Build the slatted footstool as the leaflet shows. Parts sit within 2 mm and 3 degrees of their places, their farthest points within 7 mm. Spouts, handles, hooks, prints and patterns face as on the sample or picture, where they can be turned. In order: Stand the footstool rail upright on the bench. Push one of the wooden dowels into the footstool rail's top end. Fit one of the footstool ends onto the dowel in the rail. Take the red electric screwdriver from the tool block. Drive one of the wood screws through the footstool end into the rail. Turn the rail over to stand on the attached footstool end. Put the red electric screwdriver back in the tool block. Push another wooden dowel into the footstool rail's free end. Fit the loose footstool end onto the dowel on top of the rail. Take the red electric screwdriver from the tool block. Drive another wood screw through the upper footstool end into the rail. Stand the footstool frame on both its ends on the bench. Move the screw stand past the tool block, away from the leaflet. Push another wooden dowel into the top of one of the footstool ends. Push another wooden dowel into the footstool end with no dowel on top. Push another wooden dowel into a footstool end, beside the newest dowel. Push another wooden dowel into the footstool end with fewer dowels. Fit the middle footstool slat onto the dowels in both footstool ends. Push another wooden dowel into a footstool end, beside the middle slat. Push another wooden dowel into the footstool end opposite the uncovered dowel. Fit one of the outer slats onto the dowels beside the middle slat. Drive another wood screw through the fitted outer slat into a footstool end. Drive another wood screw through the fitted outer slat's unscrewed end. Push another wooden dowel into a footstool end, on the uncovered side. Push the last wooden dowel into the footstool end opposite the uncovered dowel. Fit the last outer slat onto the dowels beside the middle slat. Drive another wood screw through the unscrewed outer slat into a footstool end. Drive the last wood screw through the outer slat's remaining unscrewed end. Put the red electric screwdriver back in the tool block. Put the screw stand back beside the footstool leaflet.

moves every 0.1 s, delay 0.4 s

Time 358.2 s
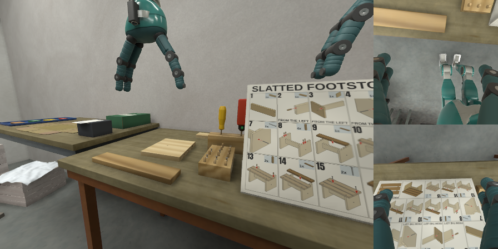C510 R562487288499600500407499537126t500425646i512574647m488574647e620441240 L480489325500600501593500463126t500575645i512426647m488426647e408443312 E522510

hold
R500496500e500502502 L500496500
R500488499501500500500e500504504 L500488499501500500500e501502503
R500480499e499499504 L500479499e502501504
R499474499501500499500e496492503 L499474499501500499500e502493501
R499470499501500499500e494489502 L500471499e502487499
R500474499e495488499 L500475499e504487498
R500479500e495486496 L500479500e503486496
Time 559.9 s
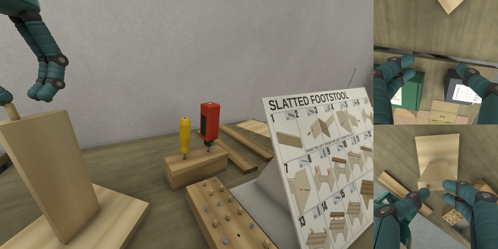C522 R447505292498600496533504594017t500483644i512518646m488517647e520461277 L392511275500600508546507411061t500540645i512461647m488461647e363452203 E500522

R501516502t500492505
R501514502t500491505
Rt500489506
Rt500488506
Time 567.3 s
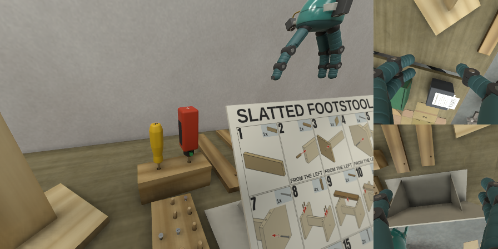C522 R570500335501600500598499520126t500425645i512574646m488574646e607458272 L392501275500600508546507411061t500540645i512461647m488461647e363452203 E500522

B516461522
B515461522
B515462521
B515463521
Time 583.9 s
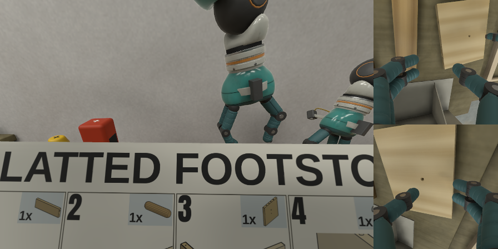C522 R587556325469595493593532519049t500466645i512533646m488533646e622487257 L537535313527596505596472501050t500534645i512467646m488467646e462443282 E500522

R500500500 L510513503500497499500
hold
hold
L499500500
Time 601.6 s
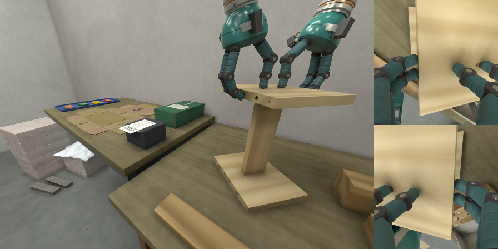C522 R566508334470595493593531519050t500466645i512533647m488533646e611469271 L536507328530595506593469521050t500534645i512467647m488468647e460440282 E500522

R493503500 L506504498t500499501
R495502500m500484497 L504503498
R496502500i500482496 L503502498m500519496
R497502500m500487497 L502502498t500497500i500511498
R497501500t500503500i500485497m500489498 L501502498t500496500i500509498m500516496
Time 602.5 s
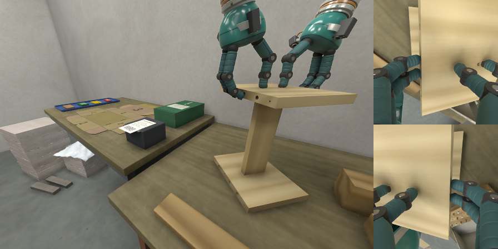C522 R567508334468595492592533520047t500464646i512528646m488528646e611469270 L535507327531595506593468521048t500537646i512471646m488472647e457439282 E500522

Ri500495498m500498499 Lt500496499i500501500m500507498
Ri500497499m500499500 Li500499500m500506498
Ri500498500m500500499 Li500499500m500504498
Ri500499500m500501500 L501502500i500498501m500503499
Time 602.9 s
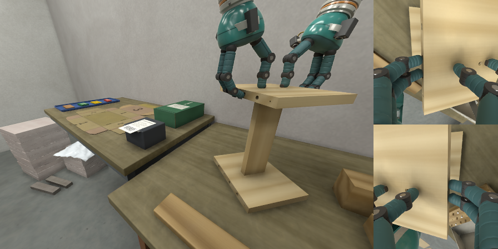C522 R568508335468594492592533520042t500466645i512525646m488526646e611470270 L535507327531595506592468521044t500535646i512474645m488474646e456438282 E500522

Ri500499500m500501500 Li500497501m500502499
R499502500t500499500i500500501m500502500 L500502500t500499500i500497501m500501500
R500502501i500501500m500502500 L499502500i500497500m500501500
Ri500502500m500503500 L498503500i500497500m500499500
R501501501i500502500m500503500 Lt500500501m500498500
Ri500503501m500503501 L498502500m500497501
R501501501i500503501 L498502500m500496501
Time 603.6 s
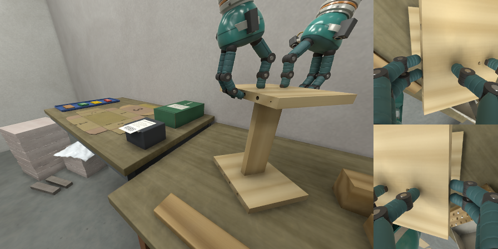C522 R567508335468594492592534521044t500467645i512528646m488529646e611470270 L535507327532595506592468520044t500532645i512470647m488473645e456438282 E500522

R502501501t500499501 L498502500t500499500m500496501
Ri500502500 L498502500
R502501500 L498502500
L498502500t500498499
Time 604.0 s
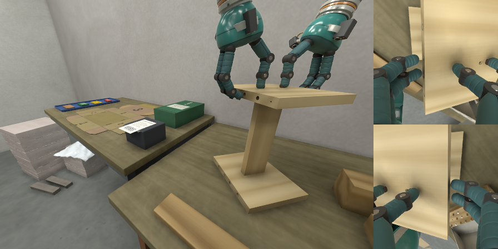C522 R568508335467594491592534521048t500466645i512530646m488532646e610470271 L534507327532594506592467520048t500534646i512468647m488471646e455438282 E500522

hold
hold
Rt500502499 L499501500
hold
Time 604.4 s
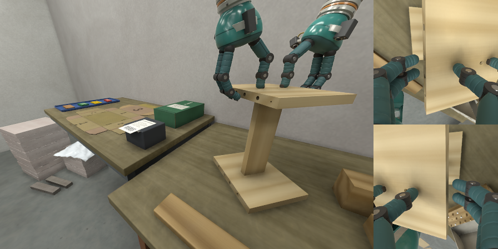C522 R568508335467594491592534521051t500465646i512532647m488533647e610470271 L534507327532594506592467520050t500535646i512467647m488468647e455438282 E500522

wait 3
R501501501
Lt500498500
Rt500502500
hold
hold
R502498501 L497498500t500504500i500494500m500493500
R505494501 L495494499t500505500
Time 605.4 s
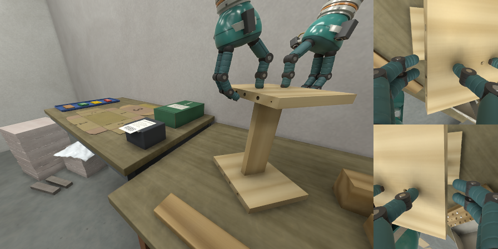C522 R568508335467594491592534521050t500465645i512533647m488533647e610470271 L533507327532595506592468521050t500534645i512467647m488468647e455438282 E500522

R507487501 L493486499t500506500
R507481500t500499500 L493480498499499500500i500497500
R509476491 L493480499498492501500m500499500
R512474480 L494485500497486502500
R513478467 L495490500497483502500
R513484457 L497494500497482503500
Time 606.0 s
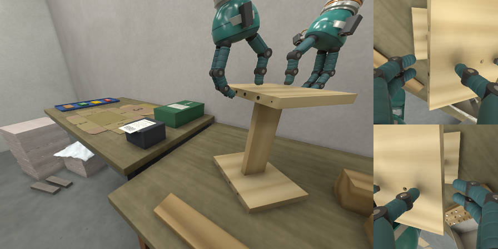C522 R570505335467594491592534521049t500467645i512533647m488533647e610468271 L531504326532595506592468521059t500538645i512463647m488462647e452436282 E500522

R513487452 L497497500496481503500
R513488452e529488461 L498497500496481502500
R513488452 L497498501497481502500
R512488454 L497498501497482503500
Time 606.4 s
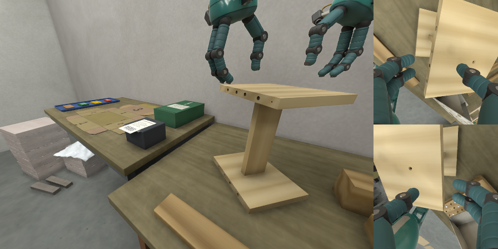C522 R575495327468594492592533521050t500466645i512533647m488533647e617464265 L529498326529595508588470537062t500540645i512461647m488461647e452431279 E500522

R510489461 L497498501496482503500
R507493472 L498498501496482502500
R504496485499500500500 L498500501497482502500e511495495
R501499495 L497500501497482503500
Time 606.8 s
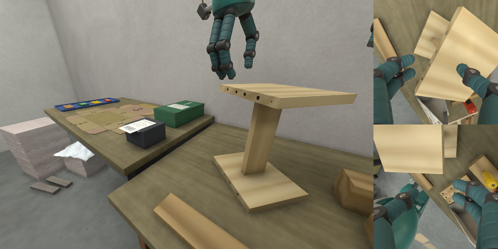C522 R580490309468594492592533521050t500466645i512533647m488533647e630460247 L527496326523597510576476560062t500540645i512461647m488461647e455427277 E500522

L498499501496482503500
L498500501496481502500
L498499501497481502500
L498499501497482503500
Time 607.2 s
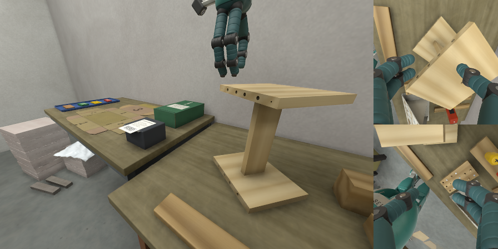C522 R584486294468594492592533520050t500466645i512533647m488533647e635455235 L526495327516598510555482582062t500540645i512461647m488461647e459426276 E500522

L498499501496482503500
L498500501496482502500
L497500501497482502500
L498499501497482502500
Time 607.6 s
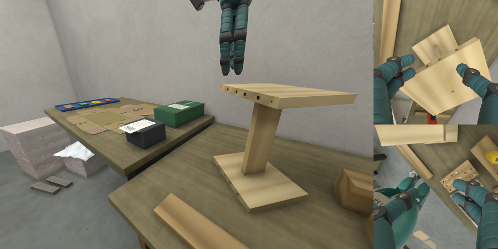C522 R584485294468594491592533520050t500466645i512533647m488533647e635455235 L525495327510599509531489595062t500540645i512461647m488461647e463425274 E500522

L498499501496482502500
L498500501496482503500
L498500501497485502500
L499499501498489501500
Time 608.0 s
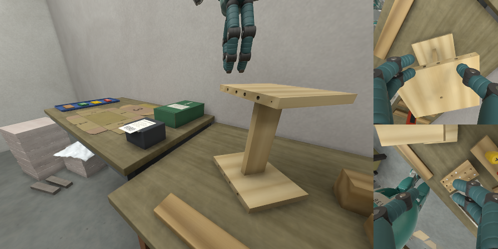C522 R584485294468594491592533520050t500466645i512533647m488533647e635455235 L524495327505600505504495600062t500540645i512461647m488461647e467427274 E500522

L499500501499494501500
hold
hold
hold
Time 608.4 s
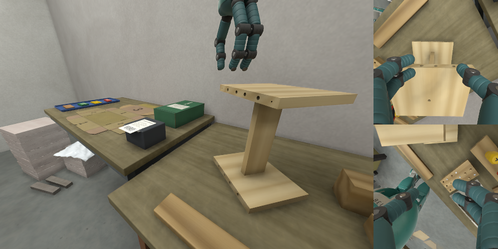C522 R584485294468594491592533520050t500466645i512533647m488533647e635455235 L523494328501600500478500598062t500540645i512461647m488461647e471430274 E500522

hold
hold
R500499500
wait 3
B501500498
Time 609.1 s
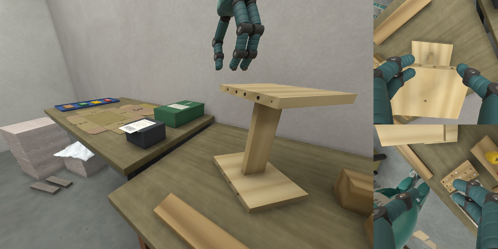C522 R584485294468594491592533520050t500466645i512533647m488533647e635455235 L523494328500600500473500596062t500540645i512461647m488461647e472431274 E500522

B502499490
L500500500 B505499479
B508498468
B511497458
R501501501 B513496449
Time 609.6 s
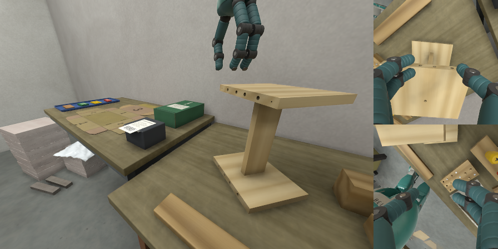C522 R584485294468594491592533520050t500466645i512533647m488533647e635455235 L523494328500600500473500596062t500540645i512461647m488461647e472431274 E500522

B514496441
B516495433
B518495428
B519495425
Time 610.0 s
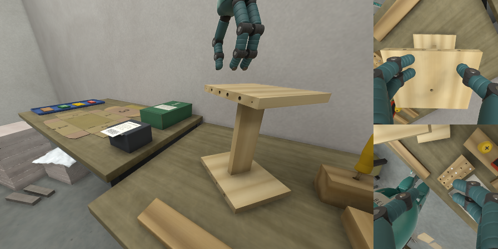C522 R584485294468594492592533520050t500466645i512533647m488533647e635455235 L523494328500600500473500596062t500540645i512461647m488461647e472430274 E500522

B519494422
B519494421
B519494422
B518494424
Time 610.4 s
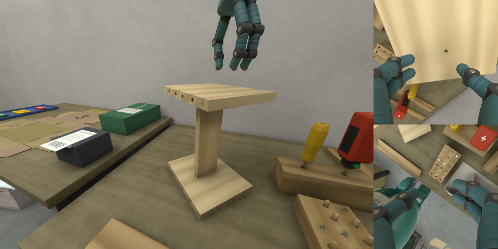C522 R584485294468594492592533520050t500466645i512533647m488533647e635455235 L523494328500600500473500596062t500540645i512461647m488461647e472430274 E500522

B518495427
B516495433
B514496441
B513497449
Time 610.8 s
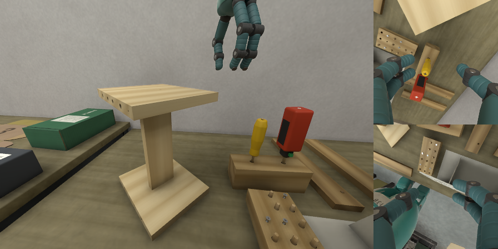C522 R584485294468594492592533520050t500466645i512533647m488533647e635455235 L523494328500600499473500596062t500540645i512461647m488461647e472431274 E500522

B511497457
B508498467
B505499478
B503499489
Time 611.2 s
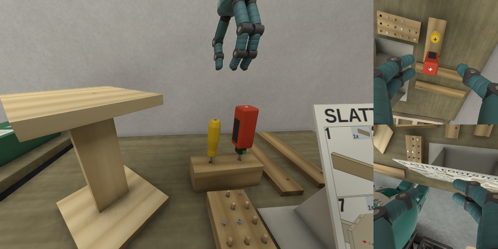C522 R584485294468594491592534520050t500466645i512533647m488533647e635455235 L523494328500600499473500596062t500540645i512461647m488461647e472430274 E500522

hold
hold
hold
hold
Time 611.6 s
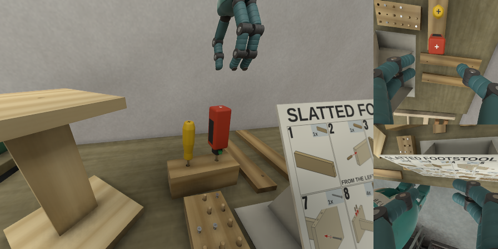C522 R584485294468594491592534520050t500466645i512533647m488533647e635455235 L523494328500600499473500596062t500540645i512461647m488461647e472430274 E500522

hold
L499508501
L497516501
L496524502
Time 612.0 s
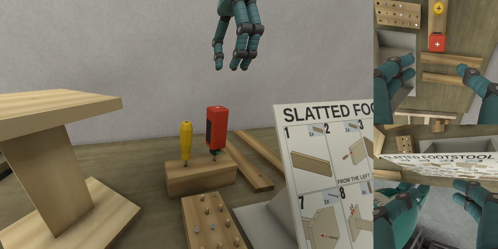C522 R584485294468594491592533520050t500466645i512533647m488533647e635455235 L523494328500600500473500596062t500540645i512461647m488461647e472430274 E500522

L495528502500499500500
L496526502
L497519501
L499510500501500500500
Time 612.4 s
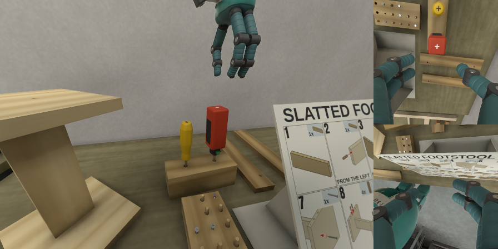C522 R584485294468594491592533520050t500466645i512533647m488533647e635455235 L522499328500600499473500596062t500540645i512461647m488461647e471431275 E500522

L499504500
hold
hold
L500506499
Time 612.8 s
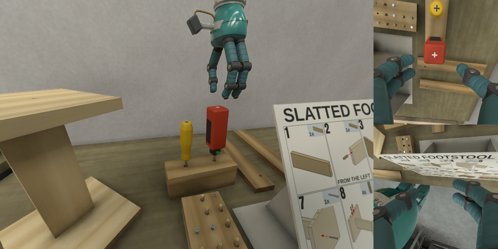C522 R584485294468594491592533520050t500466645i512533647m488533647e635455235 L520509329500600499473501596062t500540645i512461647m488461647e470435277 E500522

L499513498
L499521498
L499526499500499499500
L500529499
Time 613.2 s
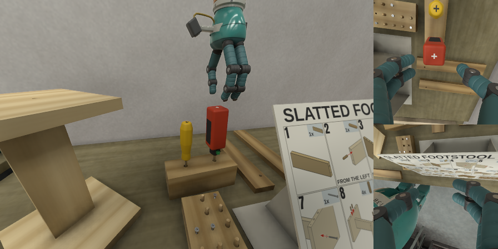C522 R584485294468594491592533520050t500466645i512533647m488533647e635455235 L520509329500600500473500596062t500540645i512461647m488461647e469435277 E500522

L500528500
L500527500
L500526500
L500522500
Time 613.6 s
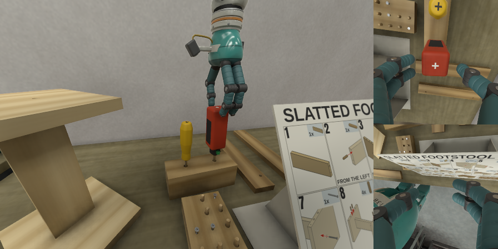C522 R584485294468594491592533520050t500466645i512533647m488533647e635455235 L520519328500600500472500596062t500540645i512461647m488461647e469437278 E500522

L500517500
L500511500
L500508500
hold
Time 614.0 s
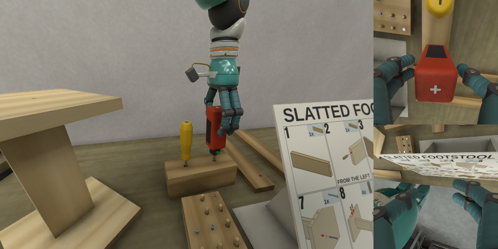C522 R584485294468594491592533520050t500466645i512533647m488533647e635455235 L520531328500600500472500596062t500540645i512461647m488461647e470444280 E500522

L500501500
hold
hold
Lt500495500i500505500m500505500
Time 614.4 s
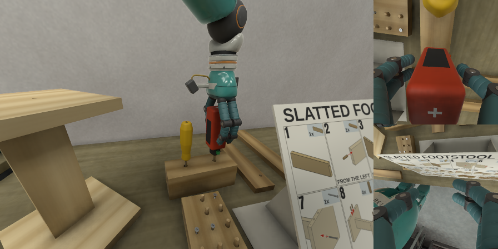C522 R584485294468594491592533520050t500466645i512533647m488533647e635455235 L520535328501600500472500596062t500540645i512461647m488461647e470447281 E500522

hold
Lt500495500i500505500m500505500
Lt500495500i500505500m500505500
Lt500495500i500505500m500505500
Lt500495500i500505500m500505500
Lt500495500i500505500m500505500
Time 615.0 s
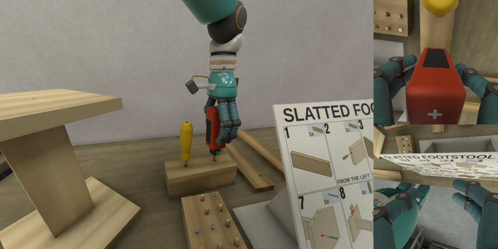C522 R584485294468594491592533520050t500466645i512533647m488533647e635455235 L520536328501600500472500596055t500537645i512465647m488465647e470447281 E500522

Lt500495500i500505500m500505500
Lt500495500i500505500m500505500
Lt500501500i500505500m500501500
Lt500482494i500514496m500514496
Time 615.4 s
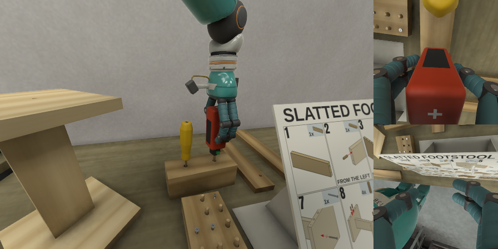C522 R584485294468594491592533520050t500466645i512533647m488533647e635455235 L520535328501600500472500596044t500531645i512470647m488470647e470447281 E500522

Lt500464483i500528489m500528489
Lt500452470i500537482m500538482
Lt500454471m500537483
Lt500454471i500538482m500538482
Lt500455472
hold
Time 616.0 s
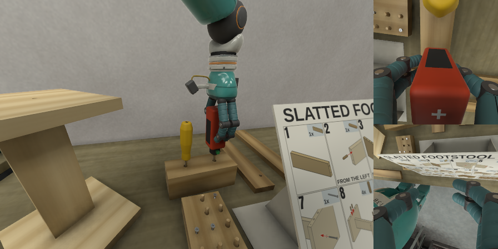C522 R584485294468594491592533520050t500466645i512533647m488533647e635455235 L520536328501600500472500596036t500527645i512474646m488474646e470447281 E500522

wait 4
L500498500
hold
hold
hold
L499495501
L499490501
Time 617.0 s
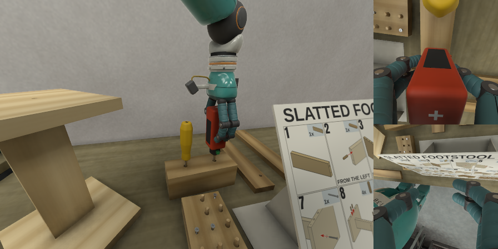C522 R584485294468594491592533520050t500466645i512533647m488533647e635455235 L520536328501600500472500596035t500526644i512474646m488474646e470447281 E500522

L500483500
L500475500
L500465500
L501457499e500476492
L501451495e499471489
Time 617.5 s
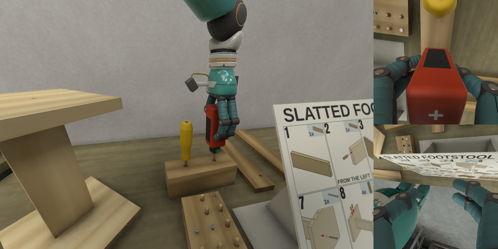C522 R584485294468594491592533520050t500466645i512533647m488533647e635455235 L520534328501600500472500596035t500526644i512474646m488474646e470446281 E500522

L500450489500501501500
L501451481
L502453475
L502455470499501500500
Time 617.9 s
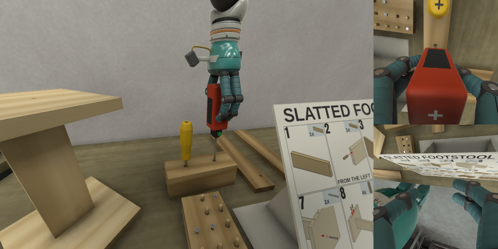C522 R584485294468594491592533520050t500466645i512533647m488533647e635455235 L520520328501600500472500596035t500526644i512474646m488474646e469438278 E500522

L502460466499501501500
L502471459500501501500
L503482452
L502492449499501501500e493472475
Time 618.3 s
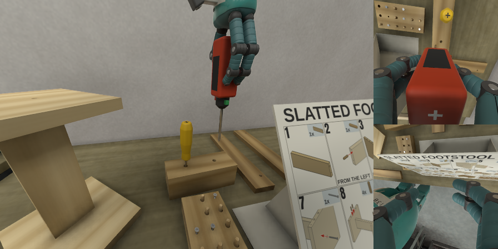C522 R584485294468594491592533520050t500466645i512533647m488533647e635455235 L520501322500600500473500596035t500526644i512474646m488474646e466424272 E500522

L502498447
L503503448500501500500
L502511452499502500500e497489487
L502525465e499500500
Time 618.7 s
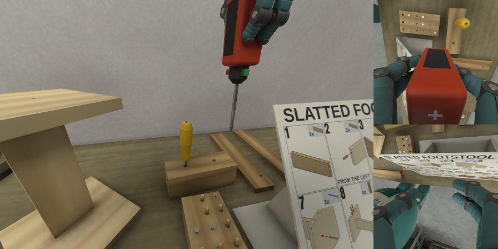C522 R584485294468594491592533520050t500466645i512533647m488533647e635455235 L521486306499600500474500597035t500526644i512474646m488474646e462410263 E500522

L501541480500501501500e509510509
L501547492500501501500e516513510
L499551498
L499542500500501500500
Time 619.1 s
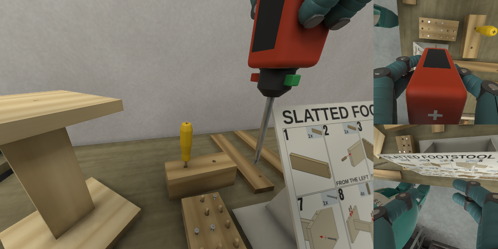C522 R584486294468594491592533520050t500466645i512533647m488533647e635455235 L523488281499600500477500597035t500526644i512474646m488474646e460401254 E500522

L499531500
L500516500500501500500
hold
Lt500455473i500539481
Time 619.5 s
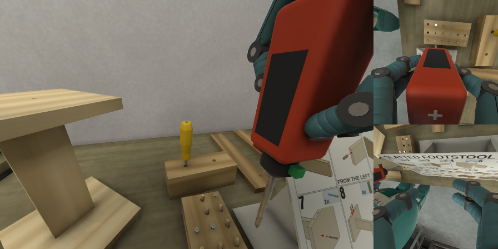C522 R584485294468594491592533520050t500466645i512533647m488533647e635455235 L523508275498600500478500597035t500526644i512474646m488474646e466407258 E500522

hold
L500500500
L501504500
L502510499499499500500
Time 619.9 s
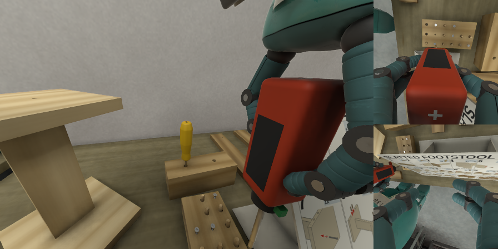C522 R584485294468594491592533520050t500466645i512533647m488533647e635455235 L523516275498600500479500598035t500526644i512474646m488474646e469410260 E500522

L503514499
L502515499
L501510500
L500505500
L500502500
